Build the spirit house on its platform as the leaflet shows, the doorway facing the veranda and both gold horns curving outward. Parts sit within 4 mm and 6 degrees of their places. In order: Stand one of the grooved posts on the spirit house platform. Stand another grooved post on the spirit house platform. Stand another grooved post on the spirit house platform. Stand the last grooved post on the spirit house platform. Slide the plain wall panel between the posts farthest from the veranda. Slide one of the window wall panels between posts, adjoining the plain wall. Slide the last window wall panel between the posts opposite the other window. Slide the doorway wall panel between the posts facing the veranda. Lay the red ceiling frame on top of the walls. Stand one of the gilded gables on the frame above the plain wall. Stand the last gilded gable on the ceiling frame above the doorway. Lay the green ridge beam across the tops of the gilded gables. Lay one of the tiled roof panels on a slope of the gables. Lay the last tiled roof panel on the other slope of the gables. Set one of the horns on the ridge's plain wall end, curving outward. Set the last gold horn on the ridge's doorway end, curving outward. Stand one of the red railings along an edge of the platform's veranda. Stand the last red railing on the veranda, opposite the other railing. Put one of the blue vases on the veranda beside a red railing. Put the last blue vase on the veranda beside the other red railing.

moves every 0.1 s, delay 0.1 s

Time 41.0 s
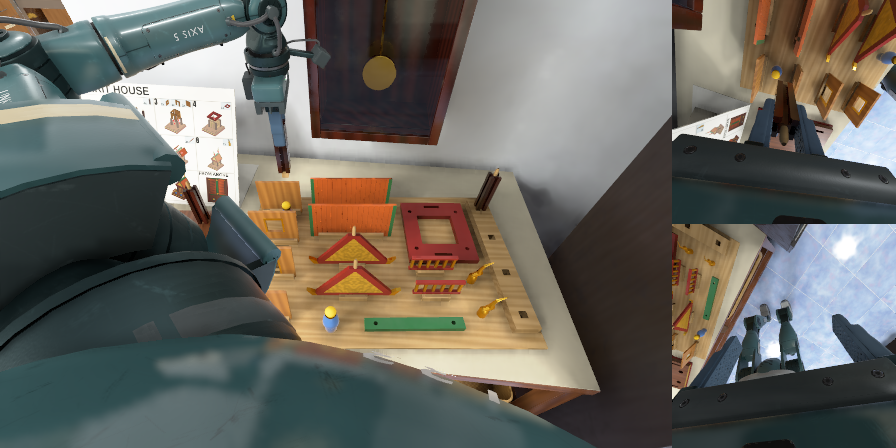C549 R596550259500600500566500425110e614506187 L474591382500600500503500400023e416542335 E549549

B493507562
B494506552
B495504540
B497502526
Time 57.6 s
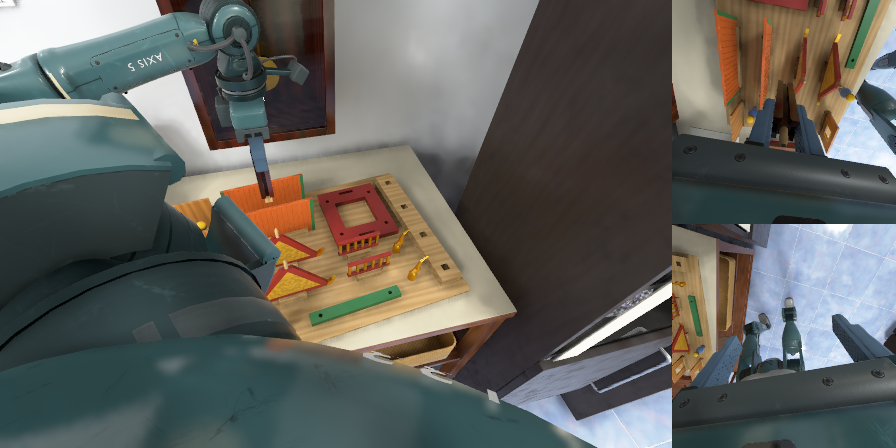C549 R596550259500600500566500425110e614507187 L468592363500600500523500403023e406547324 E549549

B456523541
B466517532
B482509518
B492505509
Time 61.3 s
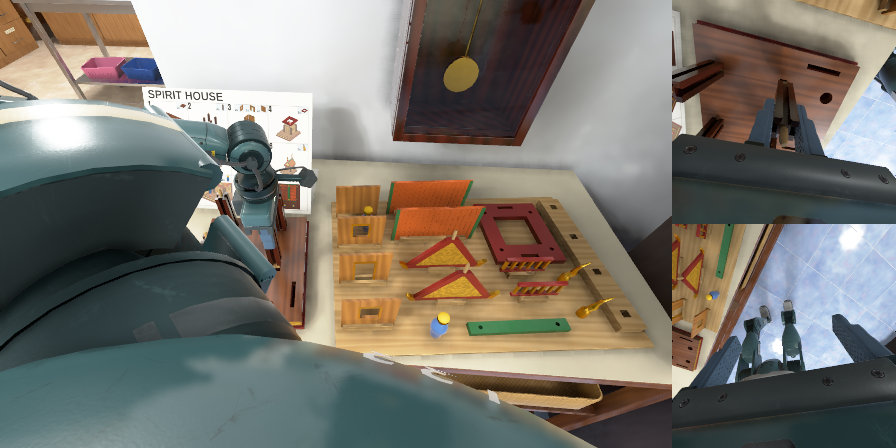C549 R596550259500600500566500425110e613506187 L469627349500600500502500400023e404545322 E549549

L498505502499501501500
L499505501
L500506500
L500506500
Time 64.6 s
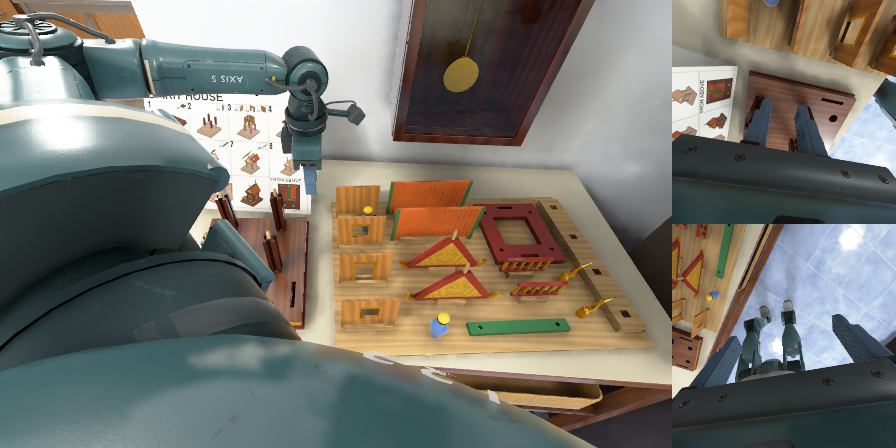C549 R596550259500600500566500425110e613506187 L493610373500600499503499400028e429540345 E549549

L539517539e551496523
L533520534
L527522527
L519523520
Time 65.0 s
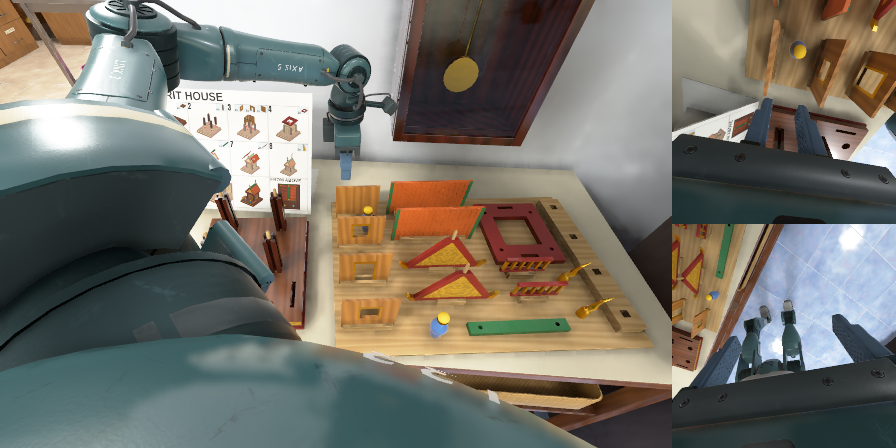C549 R596550259500600500566500425110e613506187 L509617389500600499503499400028e449540353 E549549

L513523514
L507522508
L503520504
L500513501
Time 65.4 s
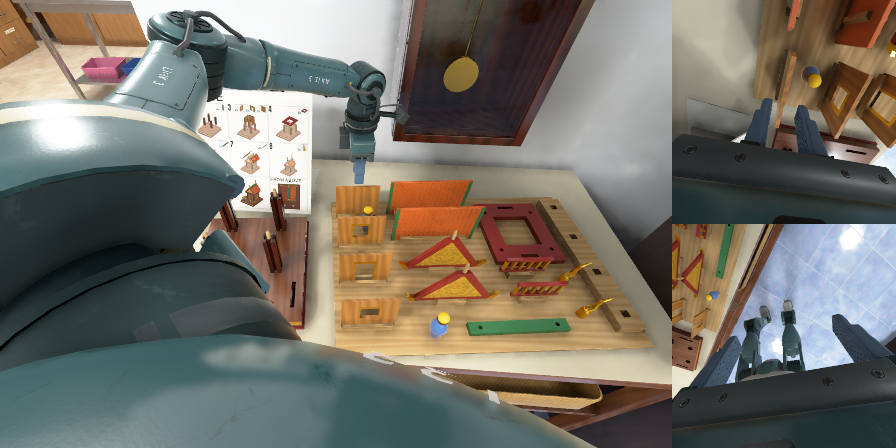C549 R596550259500600500566500425110e613506186 L514626394500600500502500400028e457544355 E549549

hold
hold
hold
L501506500500499500500
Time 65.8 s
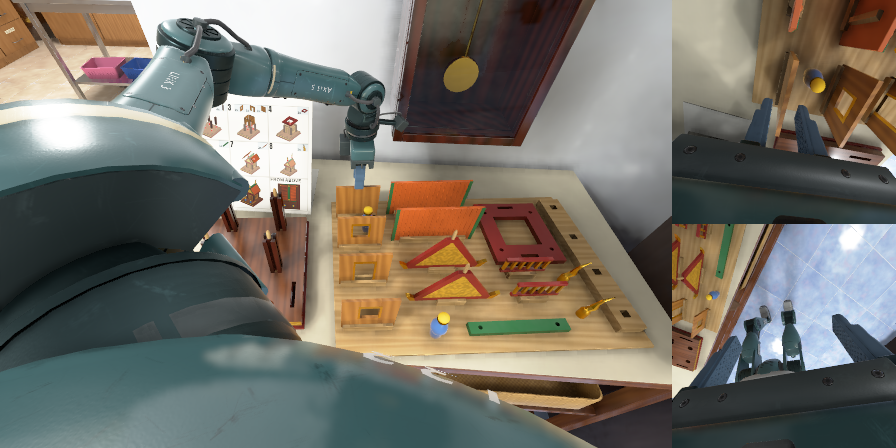C549 R596550259500600500566500425110e613506187 L514629394500600500503500400028e457545355 E549549

L501512499
L501517498
L500519499
L500517500
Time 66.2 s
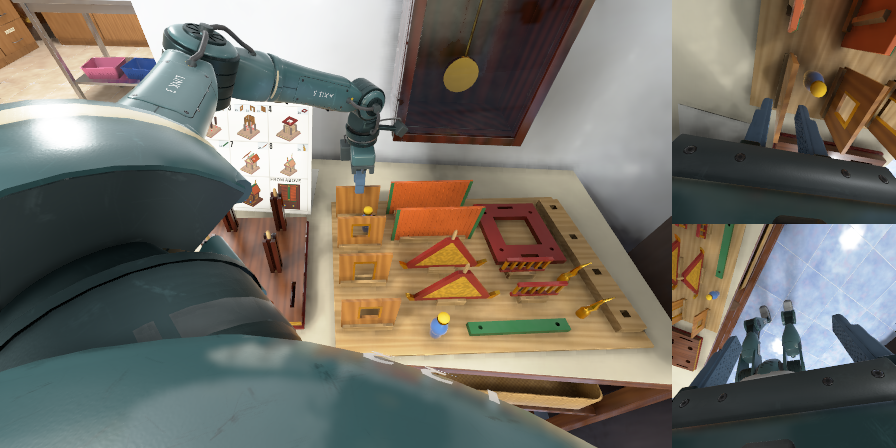C549 R596550259500600500566500425110e613506187 L514634394500600500503500400028e459547355 E549549

L500514500500500500471
L500508500
hold
L500501501
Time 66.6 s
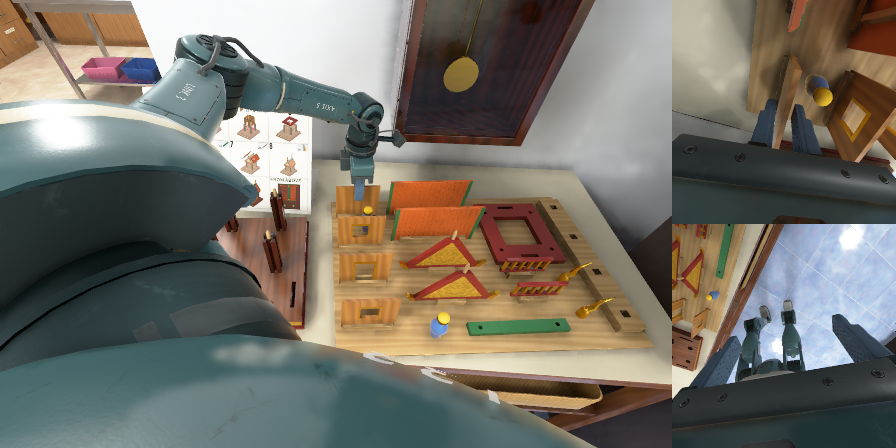C549 R596550259500600500566500425110e613506187 L514639394500600500503500400011e461549355 E549549

hold
L500500500
hold
hold
L500492500
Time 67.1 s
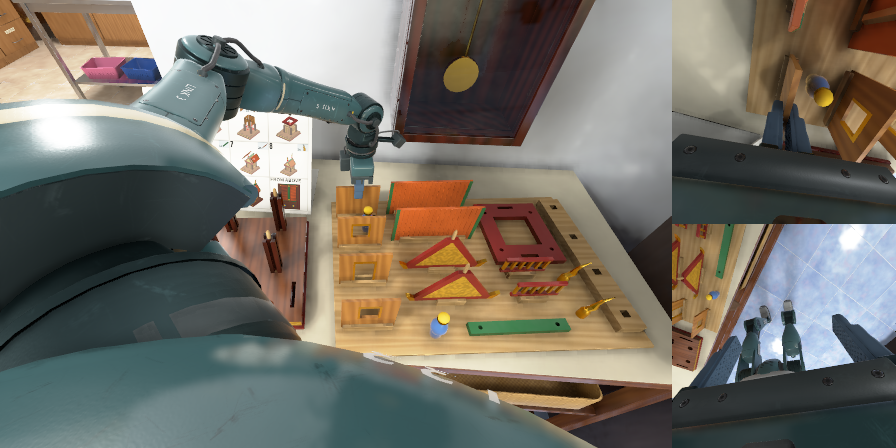C549 R596550259500600500566500425110e613506187 L514639394500600500503500400005e461549355 E549549

L499484500
L498475500
L494470499
L486465497
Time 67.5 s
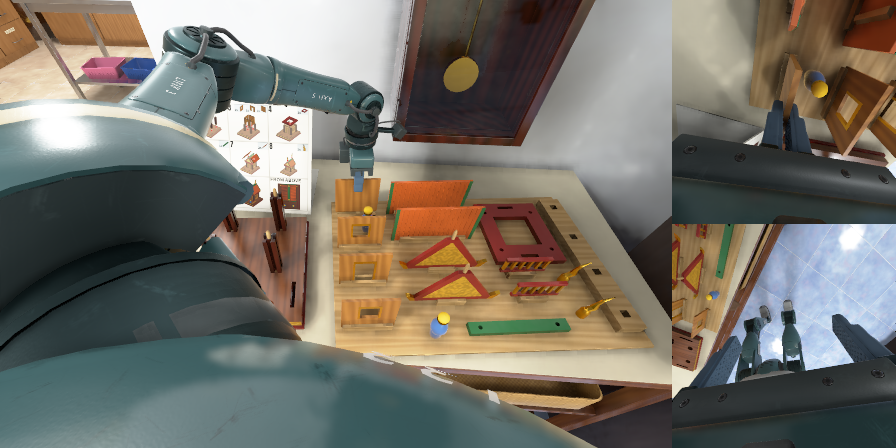C549 R596550259500600500566500425110e613506187 L513630393500600500503500400005e456545354 E549549

L476462494
L466458492
L458456490
L453456488
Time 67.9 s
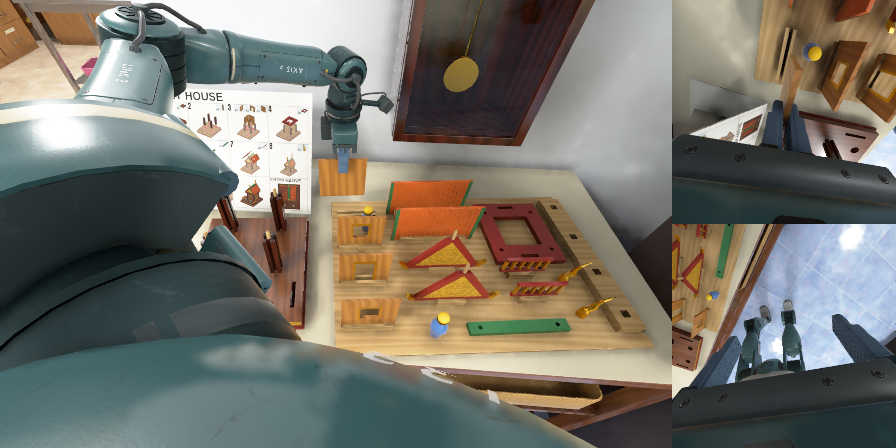C549 R596550259500600500566500425110e613506187 L500612390500600500503500400005e439540350 E549549

L449457487
L445462487
L443468487
L445477487499501500500
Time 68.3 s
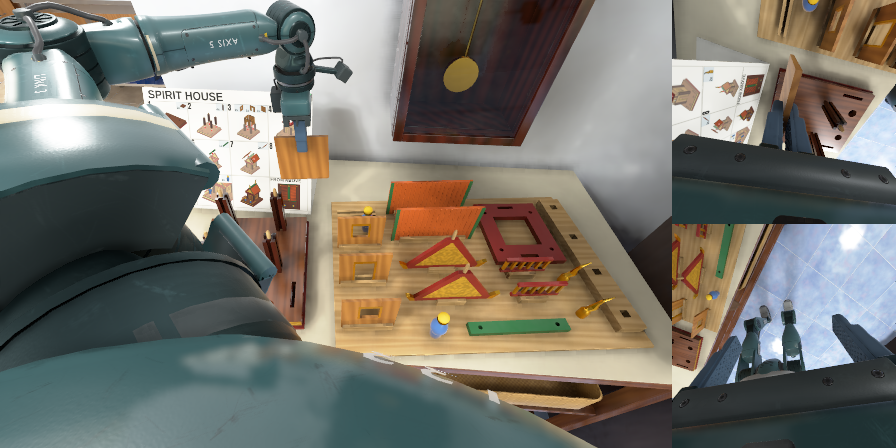C549 R596550259500600500566500425110e613506187 L478596385501600501503501400005e419540338 E549549

L448484487e467511468
L454492488e473513471
L460498490e479512475
L470505493
